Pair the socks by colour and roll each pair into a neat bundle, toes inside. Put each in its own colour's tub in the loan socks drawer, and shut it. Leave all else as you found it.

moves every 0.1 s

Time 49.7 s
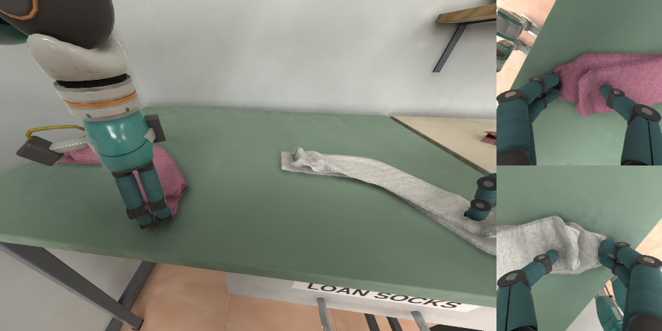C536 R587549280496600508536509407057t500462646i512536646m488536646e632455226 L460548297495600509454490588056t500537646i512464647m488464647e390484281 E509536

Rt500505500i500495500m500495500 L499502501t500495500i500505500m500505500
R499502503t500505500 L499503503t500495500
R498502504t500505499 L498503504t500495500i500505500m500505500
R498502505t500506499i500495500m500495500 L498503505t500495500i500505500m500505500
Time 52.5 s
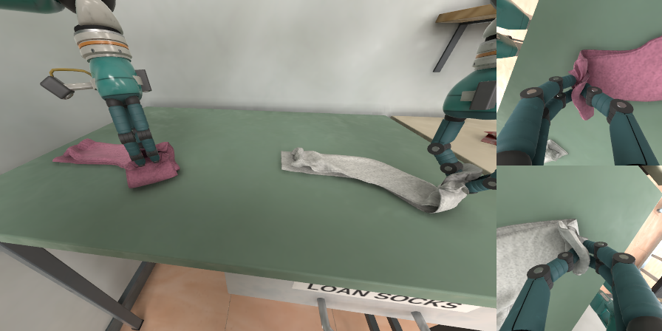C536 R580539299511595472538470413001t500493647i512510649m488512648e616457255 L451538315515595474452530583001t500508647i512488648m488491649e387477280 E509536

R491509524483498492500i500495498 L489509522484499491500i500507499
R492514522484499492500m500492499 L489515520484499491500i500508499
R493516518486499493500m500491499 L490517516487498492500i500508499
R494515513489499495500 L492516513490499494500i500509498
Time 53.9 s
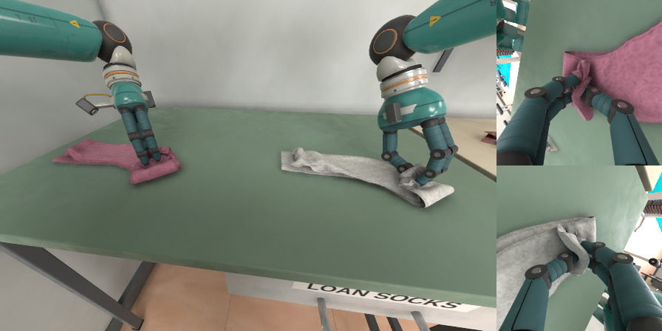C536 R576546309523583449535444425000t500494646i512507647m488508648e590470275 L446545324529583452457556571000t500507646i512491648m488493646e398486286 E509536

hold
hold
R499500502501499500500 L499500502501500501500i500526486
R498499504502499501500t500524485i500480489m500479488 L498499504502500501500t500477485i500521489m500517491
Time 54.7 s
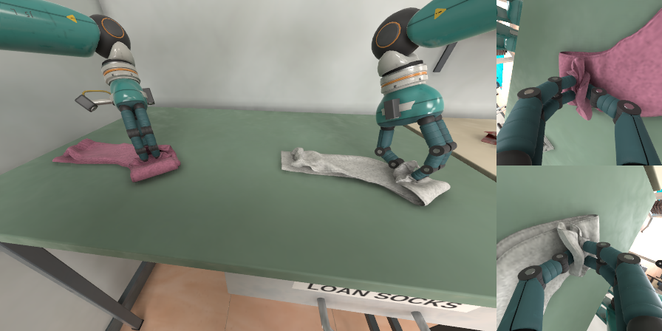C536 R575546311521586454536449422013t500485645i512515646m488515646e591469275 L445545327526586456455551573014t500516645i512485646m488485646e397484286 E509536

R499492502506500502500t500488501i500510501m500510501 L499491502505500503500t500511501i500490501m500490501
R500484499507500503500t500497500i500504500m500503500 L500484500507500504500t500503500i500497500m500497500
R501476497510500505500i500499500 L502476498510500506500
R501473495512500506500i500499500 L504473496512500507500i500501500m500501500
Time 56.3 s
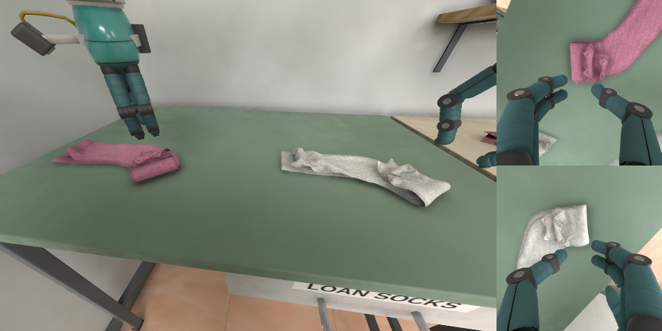C536 R575527300496599510540510409033t500475645i512524647m488525646e626449240 L453525319495599509450490586032t500526645i512476646m488476646e388468283 E509536

R503509501499499500500 L499509499499499500500
R505520502500498500500 L498520498499497500500
R507530504500496500500 L497530498500496500500
R508532505500496500500 L497533499501495500500
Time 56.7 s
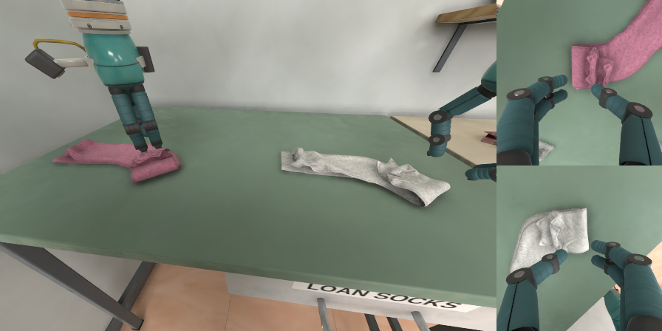C536 R577534301496600509543510410033t500475645i512524647m488525646e625453241 L452533318495600508447490584032t500526645i512476646m488476646e388472282 E509536

R507531504500496500500 L497531498500496500500
R505527503500497500500 L497527499500497500500e499510499
R502521502e498508505 L498521501e500507500
R500517501 L499517501
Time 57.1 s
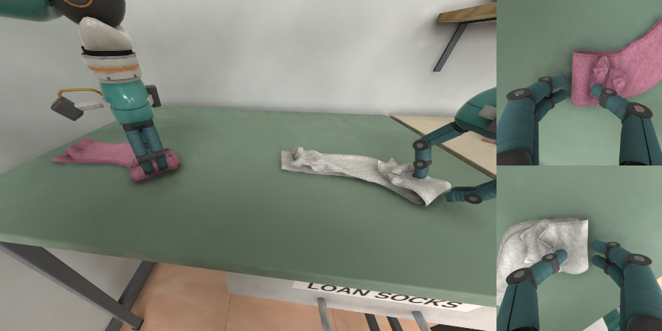C536 R579546302495600508546509412033t500475645i512524647m488525646e625458244 L451545318494599508443490582032t500526645i512476646m488476646e388477282 E509536

R500511502501500500500 L499511501
R500510501 L499510500
R500506500 L500506500
Lt500500501
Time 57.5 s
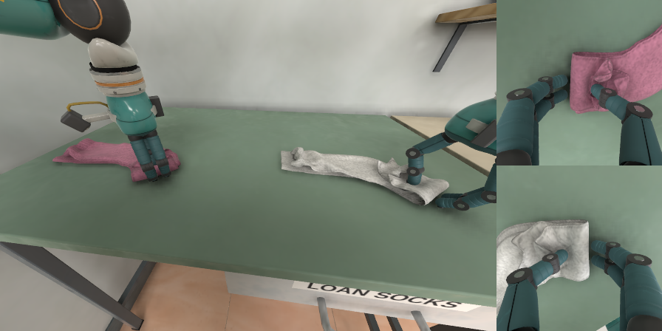C536 R579549303495599510546511412032t500476645i512524647m488524646e624460245 L451548319494599509443489582032t500525645i512476646m488476646e388479282 E509536

R500503500t500499501
hold
Rt500503501i500496500m500497500 Lt500497501i500504500m500504500
R499503501t500504500i500495500m500496500 L499504501t500496500m500505500
R499503502m500496500 L498504502t500495500i500505500
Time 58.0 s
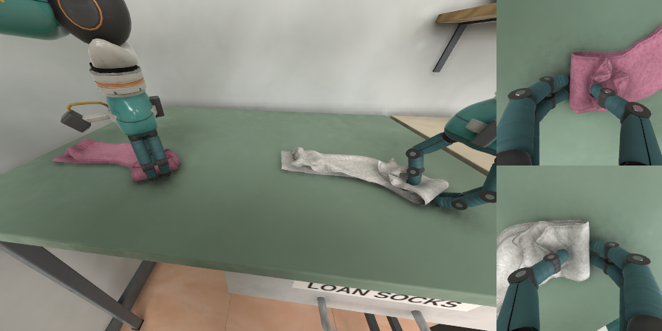C536 R579549303495599510546511412029t500477645i512523646m488523646e624460245 L451548319494599509443489582030t500524645i512477646m488477646e388479282 E509536

R499503502t500504500i500495500m500496500 L498504502t500495500i500505500m500505500
R499503502i500495500m500496500 L498504502i500505500m500505500
R499503502t500503501i500495500m500496500 L499504502t500501500i500505500
R499503502t500503501i500495500m500496500 L499504502i500505500m500505500
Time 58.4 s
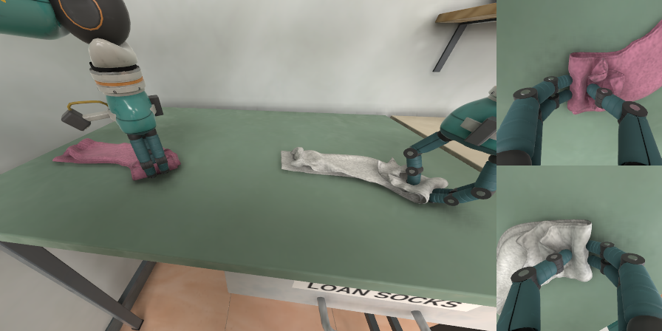C536 R578549304495599510546511412018t500482645i512517647m488518646e624460246 L450548320494599509443489582019t500519645i512483647m488483647e388478282 E509536

R499503502t500503501i500495500m500496500 L498504502t500503501i500505500m500505500
R499503503t500503501i500495500m500496500 L498504503i500505500m500505500
R499504503t500503501i500494500m500496500 L497504503i500505500m500505500
R499504502t500503501i500494500m500495500 L497504503i500506500m500506500
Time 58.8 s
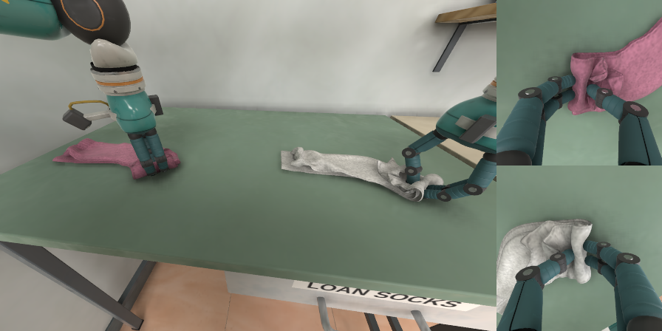C536 R578549306495599510546511412010t500486645i512513647m488514646e623461247 L449548321494599509443489582014t500519644i512488647m488487647e388478282 E509536

R499504502t500503501i500493499m500495500 L497504503i500506500m500506500
R500504501t500499501i500493499m500495500 L498503503i500506499m500506499
R507503494i500492499m500494500 L497497504496498498500i500506499m500507499
R513502488498500499500i500492499m500494500 L496490505493496495500i500506499m500507499
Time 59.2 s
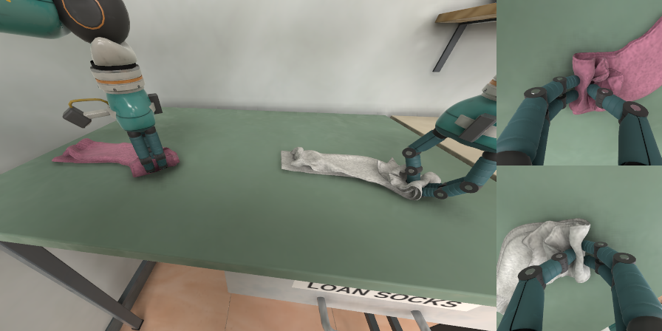C536 R578549305495599510547511412007t500486646i512509648m488511647e624460246 L449547322495600507442492581009t500520645i512494647m488493647e388478281 E509536

R513495492495498497500i500492499m500494500 L493483508491493493500i500505500
R507488499492495495500i500493498m500493499 L490479511490491492500i500505500m500505500
R497483509490493494500m500493499 L486481515489490491500t500489497i500506497m500507497
R489482515489492494500t500507497i500493497m500495497 L483486517489488490500t500477491i500514492m500515492
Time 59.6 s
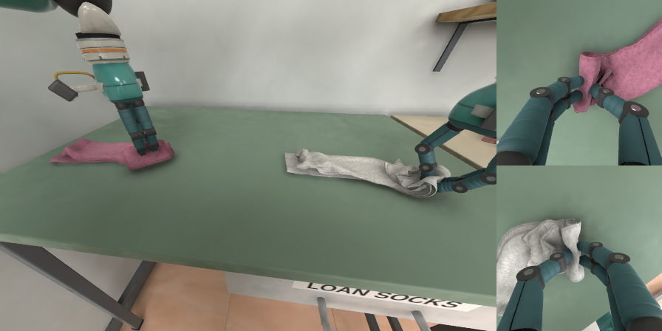C536 R581544305501600500552500415004t500484647i512504648m488505647e622458249 L444539326507599493433510573005t500521645i512499646m488499647e386475280 E509536

R485484518489490493500t500519492i500485493m500487494 L481492518490487490500t500469485i500520488m500521487
R483486519489488491500t500529485i500477488m500480489 L481496518491488489500
R483491520488488491500t500531482i500475485m500478487 L482502518491489489500
R484496521489488491500 L483509518491489488500i500519489
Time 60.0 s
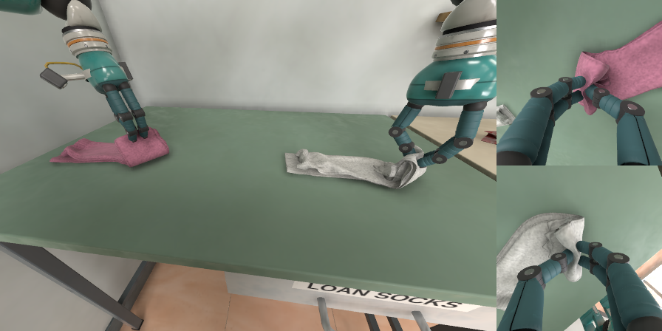C536 R575538313514598484564479427001t500486646i512504648m488504647e608458264 L437537333526595481424532557000t500515644i512501645m488500646e385476280 E509536

R485503520489488490500 L484514516491490488500
R486508519489489488500t500529483 L484516513492491488500
R486512518490490488500 L486516509493492489500
R486516515491491488500 L488515506495494491500
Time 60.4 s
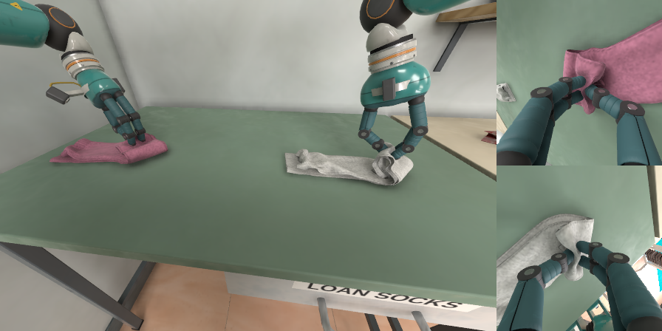C536 R569541321533590473570457443000t500487645i512504648m488504647e587463277 L431542339546585475425553541000t500515644i512501645m488500646e389482281 E509536

R488516511493492490500 L494509503498497496500
R489514507494494492500 L498504500499499499500
R494508503497497495500
R498504501
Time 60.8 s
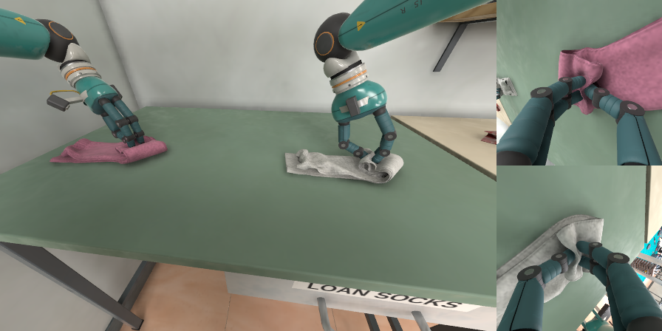C536 R565546324547583468569444454000t500487645i512504647m488504646e571470282 L429544340551582474427557538000t500515644i512501645m488500646e391484282 E509536

hold
hold
hold
R498500501500500501500t500525486i500479488m500482490 L497501501500500502500t500478489i500515491m500516490
R496499503501500502500t500511494i500495495m500497496 L495500502501500503500t500490495i500499497m500500496
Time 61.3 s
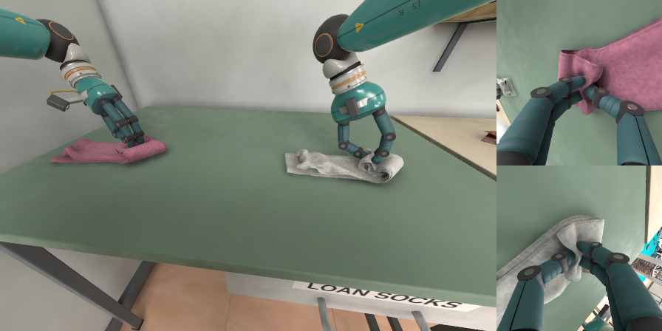C536 R564546324546583469569444454000t500487645i512504647m488504646e571470282 L429544340550583474426556538000t500515644i512501645m488500646e391484282 E509536

R495499503502500503500t500493500i500514499m500515500 L495500502502500503500t500505500i500481501m500482500
R495499503502500503500t500487500i500520499m500521500 L495500502502500504500t500511502i500478501m500478501
R496499503502500504500t500484502i500522500m500521501 L496499502501500504500t500515503i500475502m500476502
R497497502503500504500t500489501i500515500m500514501 L497497502502500504500t500510502i500484501m500485501
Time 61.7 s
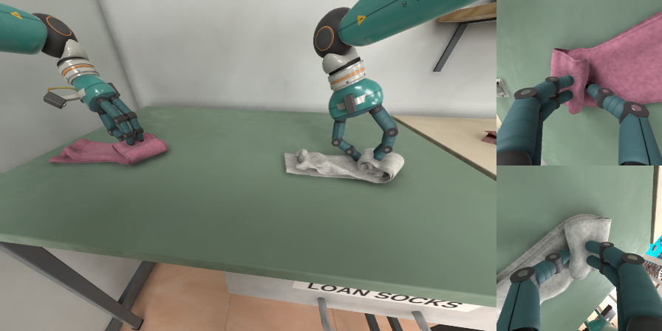C536 R562545326542586471572449452026t500477645i512520646m488521646e572469281 L427544341546586476424551539025t500523645i512481646m488480646e390482282 E509536

R499491501504500506500t500496500i500506500m500505500 L498491501503500506500t500504500i500493500m500494500
R501484500504500507500 L501483500504500508500i500499500
R503476498506500510500t500501500i500499500m500499500 L503475499505500510500t500499500i500501500m500501500
R504473496507500512500m500499500 L506473498505500512500
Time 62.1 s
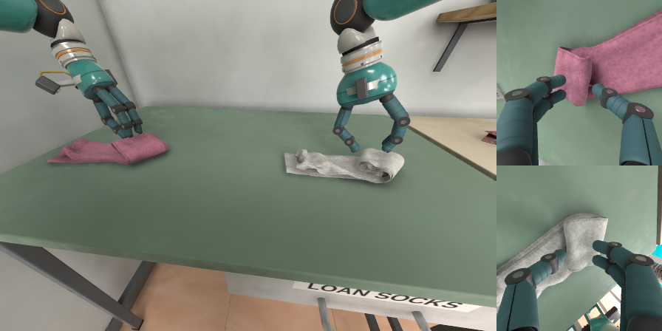C536 R562539326533592478577460449036t500473645i512526646m488526646e582463279 L426537341535592482418540542035t500527645i512474646m488474646e386477280 E509536

R507477493508502512500 L509477498507502513500
R508486492509504512500e538484480 L512485497508504513500
R509491492510506512500 L513489497508506512500
R510491491510506512500 L514491496508506512500
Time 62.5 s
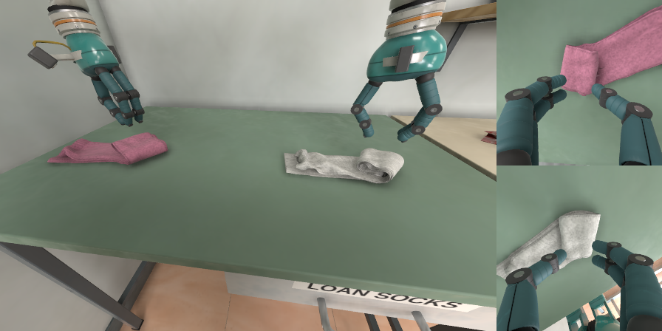C536 R565531323514598490579483441035t500474646i512525646m488525646e599455270 L431530340515598491415518549034t500526645i512474646m488475646e385470280 E509536

R511493490509506511500 L515493495508506512500
R511494489509506511500 L517493495509506513500
R511494489510506512500 L518493496509506513500
R511494488510506511500 L517494495508506512500
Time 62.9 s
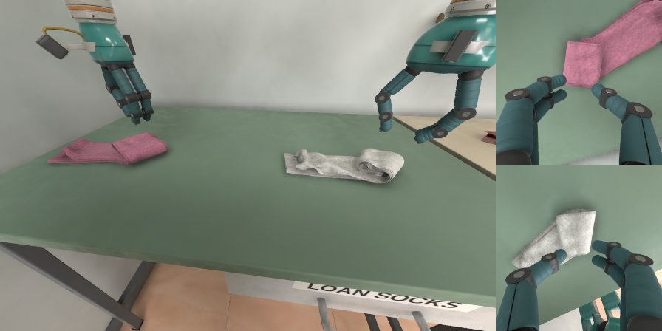C536 R569528319496600504574505433035t500474646i512525646m488525646e614454257 L437527338496600504419494558034t500526645i512474646m488475646e388467283 E509536

R510495490508505509500 L514495496506505510500
R507496493506504507500 L510496497505504508500
R503498496503502504500 L506499499503502504500
R501500499
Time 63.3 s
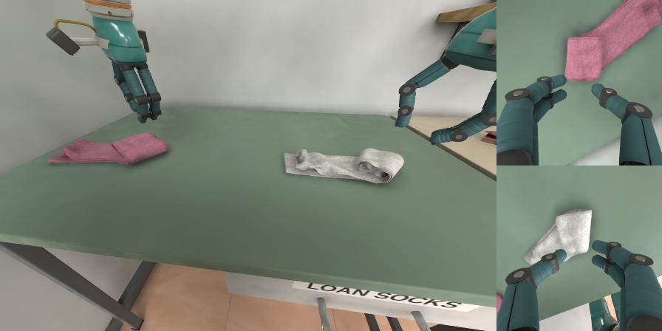C536 R572526315487598514569520430035t500474646i512525646m488525646e622453248 L441525337484598513424480561034t500526645i512474646m488475646e391466285 E509536

R500500500500500501500
hold
hold
hold
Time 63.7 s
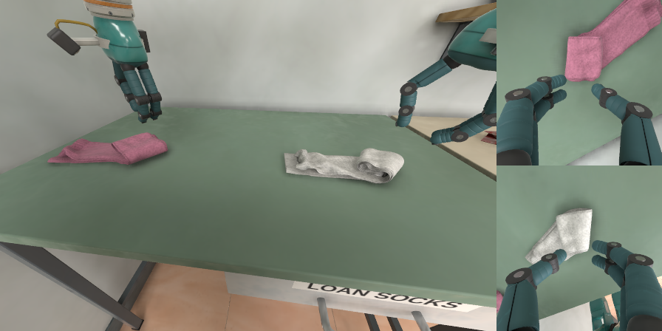C536 R572526315486598514569520430035t500474646i512525646m488525646e622453247 L442525337485598513424480561034t500526645i512474646m488475646e391466285 E509536

hold
R500510501500501500500 L498509497500502500500
R500520502500503500500 L497519494500504500500
R500528503500505500500 L495528493500505500500
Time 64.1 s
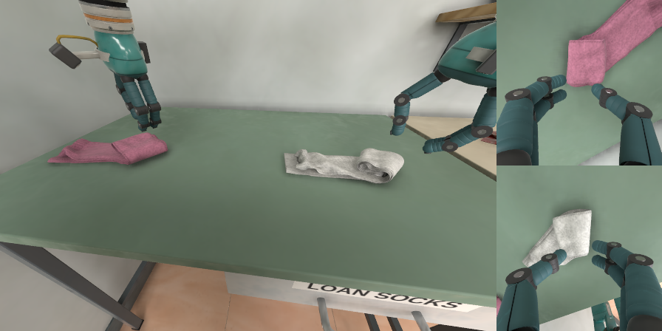C536 R572532316486598515566520428035t500474646i512525646m488525646e622455248 L441530336485598513426480564034t500526645i512474646m488475646e390468285 E509536

R501532504500505499500 L494532493500505500500
R501532503500504500500 L495531493500505500500
R500526503500503500500 L497526495500504500500
R500520502 L498521498
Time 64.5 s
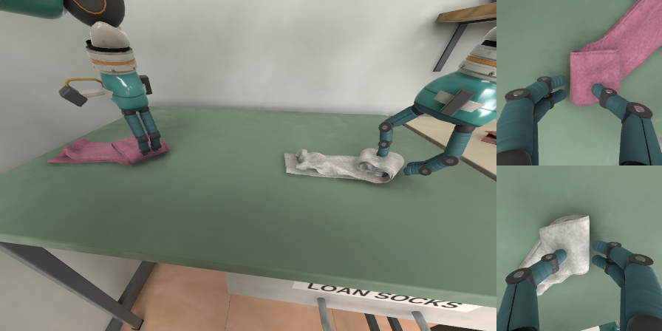C536 R572544317487598515562520424035t500474646i512525646m488525646e620462251 L439543333486598514430480569034t500526645i512474646m488475646e388473282 E509536

R499516501 L499517500
R499512501 L499512501
R500510501 L499510500
R500506500 L500506500
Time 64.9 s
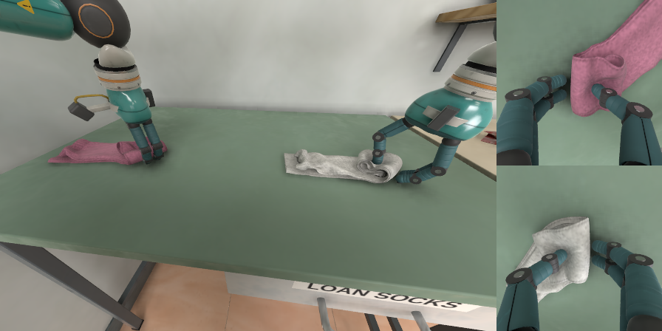C536 R572549318487598515562520424034t500474645i512525646m488525646e619465252 L438548334486598514430480569034t500526645i512475646m488475646e388476282 E509536

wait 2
R500503500
hold
R499503501t500504500i500496500m500495500 L499502501t500495500i500504500m500504500
L498502502
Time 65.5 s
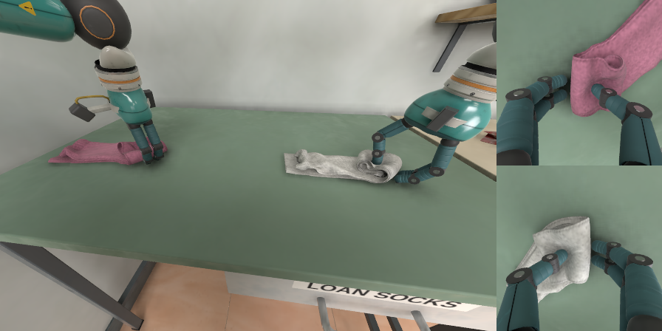C536 R571549318487598516562520425031t500476645i512524646m488523646e619465252 L438548334486598514430480569031t500525645i512476646m488476646e388476282 E509536

R498503502i500496500 L498502503i500504500m500504500
R498503502t500504500i500496500m500495500 L498502503t500495500i500504500m500504500
R498503502t500503501i500496500m500495500 L498502502t500495500i500504500m500504500
R498504502t500503501i500496500m500495500 L498502502i500504500m500504500
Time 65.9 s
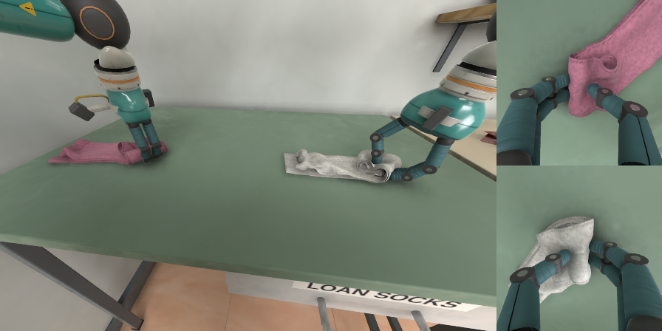C536 R571549319487598516562521425023t500480645i512521646m488519647e619465253 L437548335485598514430479569023t500520645i512480646m488480646e388476282 E509536

R498504502t500503501i500495500m500495500 L498503502t500496500i500504500m500504500
R498504502t500503501i500495500m500495500 L498503503t500496500i500504500m500505500
R498505502t500503501i500495500m500494500 L498503503t500496500i500504500
R498505503t500501501i500494500m500494500 L498504503t500496500i500504500m500505500
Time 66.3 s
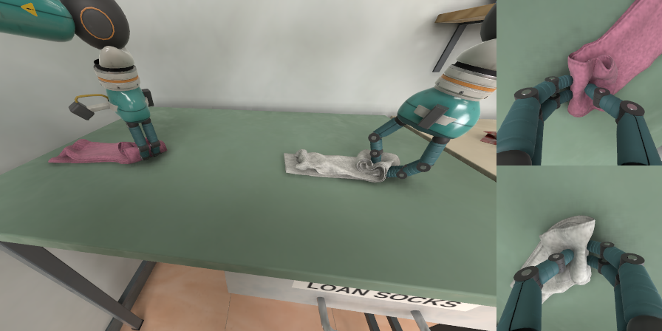C536 R570549320487598516562521425016t500484645i512517647m488516647e618465254 L437548336485598514430479569015t500516645i512484646m488484647e388476282 E509536

R498505503t500498501i500494500m500493500 L497504503i500505500m500505500
R498506503i500493499m500493499 L497504503t500499501i500505500m500505500
R497501503498499498500i500493499m500492499e494497507 L503504500t500502501i500505500m500506500e502498502
R497495503495496496500t500499500i500493499m500492499 L512503495i500506500m500506500
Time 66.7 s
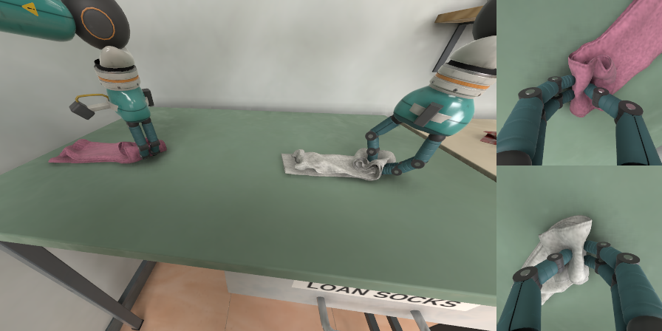C535 R569548321488598514564518425014t500481646i512512647m488511648e617465255 L437548336485598515430479568012t500517646i512488647m488488647e388476283 E509536

R494488504493494494500i500493499m500492499 L515498495498499498500i500506499m500507499
R491482504492492493500i500494500m500492499 L512492498495496495500i500506499m500507499
R488480504492490492500i500494500m500492499 L503486502494494493500i500506499m500507499
R484483503492488491500i500494500m500493499 L492481506493492492500t500498499m500506499
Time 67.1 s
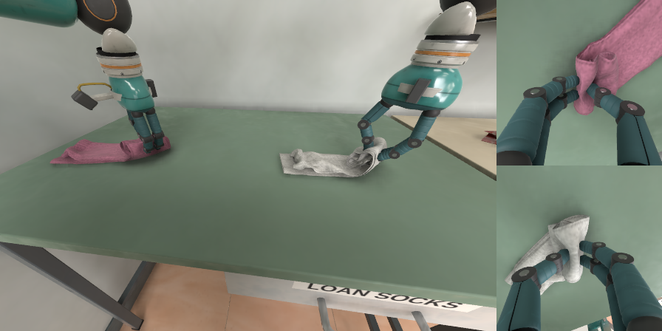C536 R565541322498600502574503433010t500479646i512507648m488505648e610461262 L440543335492599507425489565008t500519646i512493647m488494647e390474283 E509536

R481487502493487491500i500493499 L484483506493490491500i500505500m500506499
R478490502493487491500t500508497i500493496m500492496 L482486504494488490500i500505500m500506499
R477493502494487491500t500520492i500485492m500484491 L480489502494487491500i500506500
R477495502494487491500t500530485i500479487m500476486 L478490500494487491500t500491497i500506497m500506497
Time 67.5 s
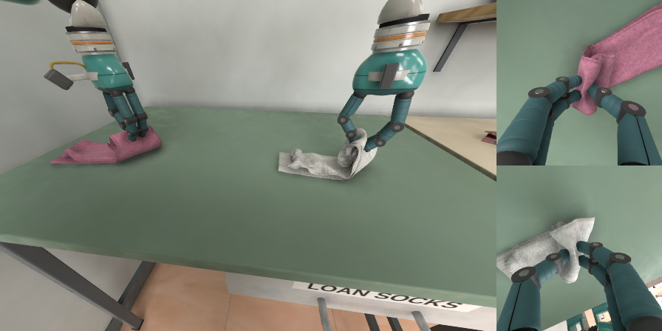C536 R557537323511599494584488448006t500480645i512504647m488503647e598459271 L434537337504600499415504552006t500520646i512496648m488497647e385471280 E509536

R478499502494488490500t500531484i500478487m500476485 L476493499495487491500t500479491i500514492m500514492
R477503502495488489500 L476495500495487491500t500469485i500521487m500522487
R478506502495488489500t500529485 L476499499495487490500t500469484i500522487m500523487
R480508503495489489500 L477503499496487489500
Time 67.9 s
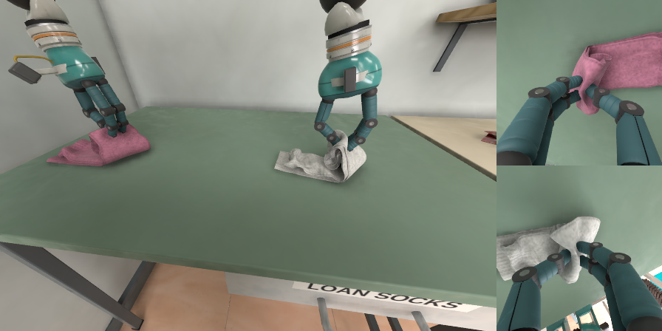C536 R547538324530595489589468468004t500482645i512504646m488503647e582460279 L423535336522597493408523531002t500516645i512497647m488498647e379470274 E509536

R481512503496489488500m500476486 L478507499496487488500
R481515503497489487500 L479509499496488488500
R484515503497491488500 L480512500497489488500
R487513502497493491500 L481515501498489487500
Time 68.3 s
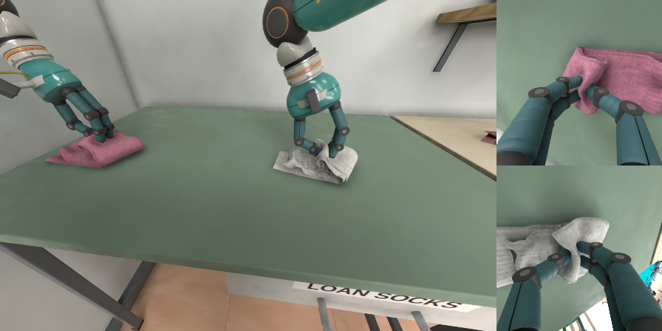C536 R540543325548587490585451483003t500483644i512504646m488503647e564465283 L414539336541591494410541513001t500516645i512497647m488498647e374473269 E509536

R493509502499495494500t500528486 L484515501499490488500
L487514501499492490500
R500502500 L492509500499496494500
L497505500
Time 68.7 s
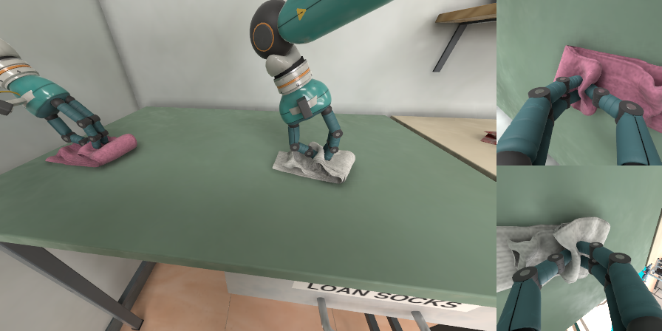C536 R539545326552585492584447486003t500483644i512504646m488503647e559467283 L410543337552585497415552504001t500516645i512497647m488498647e373477266 E509536

hold
hold
L501501500500499500500
R499501500t500527486i500479488m500477486 L500501500t500473485i500521488m500522487
R497501501500500502500t500517492i500491493m500489492 L497501501500500501500t500483491i500509493m500509493
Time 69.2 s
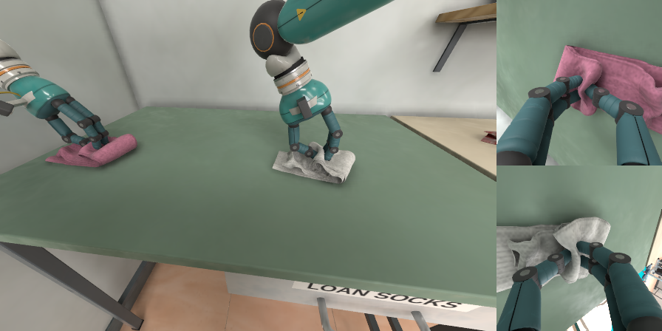C536 R539545326552585492584447486003t500483644i512504646m488503647e559467283 L410543337552585498415552504001t500516645i512497647m488498647e373477265 E509536

R496500502500500503500t500500499i500511499m500511498 L496500501500500503500t500501498i500488499m500488499
R495500502501500504500t500488501i500521500m500519499 L495499501500500504500t500514501i500479500m500480500
R495499502501501504500t500485502i500525501m500524500 L495499501501500504500t500517501i500475500m500475500
R496498501501501504500t500484502i500523501m500524500 L495499501501500504500t500517502i500477500m500477500
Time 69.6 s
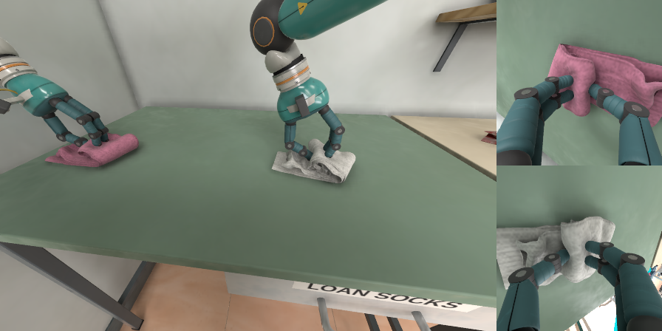C536 R537544326548587492586451485027t500475645i512520646m488519646e559466283 L407543337548588498412548504027t500525645i512480646m488481646e372476265 E509536

R497496501502500506500t500493500i500511500m500513500 L496496501501500505500t500506500i500487500m500488500
R498489501503500508500t500499500i500502500m500504500 L499488500501500507500t500501500i500497500m500496500
R501481500503500510500m500498500 L502480500502500510500m500501500
R506474497504500513500t500502500 L506473501502501514500i500503500
